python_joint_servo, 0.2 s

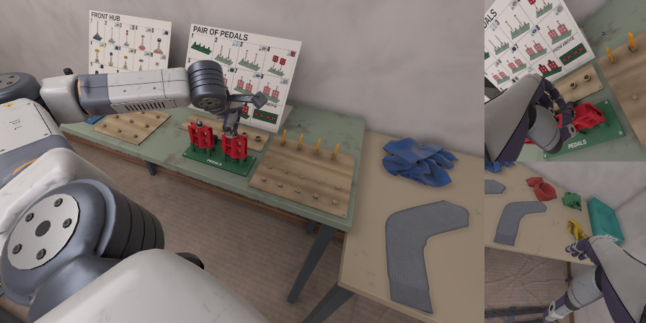R joints 62 101 -41 120 -89 72 -156, 425 -441 254, 0 0 -100, 100 0 0, 96, tips 15 -12 123, 21 106 124, 4 106 125, -13 107 122, -28 104 102. L joints 107 96 -109 127 53 -74 68, 438 460 113, 0 1 -100, -85 -52 -1, 1, tips 20 -36 106, 18 -59 109, 6 -45 63, -10 -42 57, -22 -41 51. Torso joints 677. Base. Head 47 46. Camera 104 59 534, 47 51 -72, 74 -68 0
right.servo_j([1.090, 1.757, -0.724, 2.098, -1.559, 1.252, -2.720])
right.gripper.move(0.096)
right.move_thumb(0.015, -0.012, 0.123)
right.move_index(0.021, 0.106, 0.124)
right.move_middle(0.004, 0.106, 0.125)
right.move_ring(-0.013, 0.107, 0.122)
right.move_little(-0.028, 0.104, 0.102)
left.servo_j([1.872, 1.673, -1.902, 2.211, 0.931, -1.286, 1.182])
left.gripper.move(0.001)
left.move_thumb(0.020, -0.036, 0.106)
left.move_index(0.018, -0.059, 0.109)
left.move_middle(0.006, -0.045, 0.063)
left.move_ring(-0.010, -0.042, 0.057)
left.move_little(-0.022, -0.041, 0.051)
torso.move(0.677)
base.move(0.000, 0.000, 0.000)
head.move(0.828, 0.800)

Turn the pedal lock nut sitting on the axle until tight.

right.servo_j([1.090, 1.754, -0.723, 2.097, -1.562, 1.254, -2.719])
left.servo_j([1.865, 1.691, -1.894, 2.197, 0.959, -1.223, 1.077])
left.gripper.move(0.000)
left.move_thumb(0.022, -0.064, 0.083)
left.move_index(0.026, -0.028, 0.081)
left.move_ring(-0.010, -0.044, 0.056)
left.move_little(-0.022, -0.042, 0.051)
